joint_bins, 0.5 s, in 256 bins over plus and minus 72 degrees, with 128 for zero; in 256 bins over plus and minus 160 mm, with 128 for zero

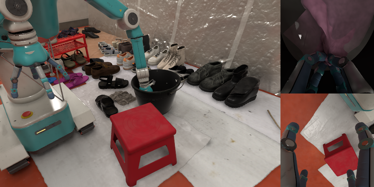R joints 97 23 -67 105 75 -99 10, 418 15 475, 0 0 -100, 0 100 0, 126, tips 0 -73 123, 72 0 123, 0 72 123, -72 0 123. L joints 35 60 -80 58 59 -8 -92, 304 555 62, 16 6 -99, 60 79 14, 1, tips 0 7 125, 10 0 124, 0 -7 123, -9 0 125. Torso joints 22. Camera 942 -55 740, -63 54 -56, 66 75 -2

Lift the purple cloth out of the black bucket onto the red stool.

128 128 128 128 128 128 128 255 128 128 128 128 128 128 128 128 128 128 128 128 111 123 167 128 137 113 92 0 128 128 128 128 128 128 128 128 128 128 128 128 127
